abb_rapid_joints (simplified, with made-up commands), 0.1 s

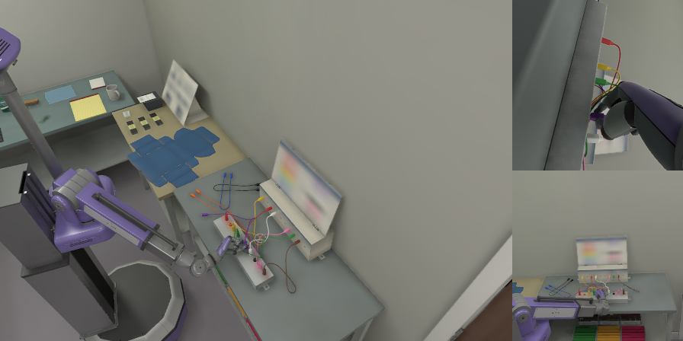R joints 42 62 109 -80 66 -2, 654 -280 62, 93 -20 -31, 31 89 34, 0, tips 6 48 118, 15 65 123, 6 33 70, -7 29 64, -17 31 56. Torso joints 697. Base. Camera 463 -1136 1392, 21 68 -70, 95 -32 -3
MoveAbsJ [41.7,62.0,109.5,-79.6,65.7,-2.2], v10, fine, tool0;
g_MoveTo 0.0;
Set_thumb [5.6,47.9,118.1];
Set_index [15.3,65.2,122.6];
Set_middle [5.6,33.1,70.3];
Set_ring [-7.5,28.8,63.7];
Set_little [-16.7,31.0,56.1];
Set_torso [696.6];
Set_base [0.0,0.0,0.0];

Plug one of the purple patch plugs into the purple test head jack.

MoveAbsJ [41.9,61.4,117.6,-78.8,66.4,-2.2], v400, fine, tool0;
g_MoveTo 0.5;
Set_thumb [22.0,81.6,95.1];
Set_index [23.9,21.4,101.4];
Set_middle [6.6,32.3,69.4];
Set_ring [-8.0,28.3,63.2];
Set_little [-16.6,31.1,57.4];
Set_torso [695.8];
Set_base [-0.1,0.1,0.0];
